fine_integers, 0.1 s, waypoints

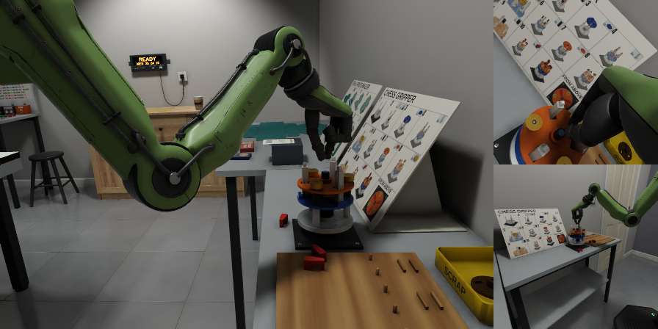R 565 -228 177, 0 0 -100, 96 -26 0, 0, tips 15 38 124, 17 52 125, 6 44 74, -10 40 66. Base. Camera 53 -676 352, 56 78 -27, 80 -59 -5
56536,-22798,17722,-24966,-19058,-8,0,1523,3823,12447,1658,5150,12547,614,4383,7416,-985,4045,6586,0,0,0

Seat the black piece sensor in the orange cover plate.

56455,-22760,16710,-25066,-18879,-12,45,1525,4240,12436,1703,5105,12576,600,4394,7358,-983,4045,6597,-1,0,7
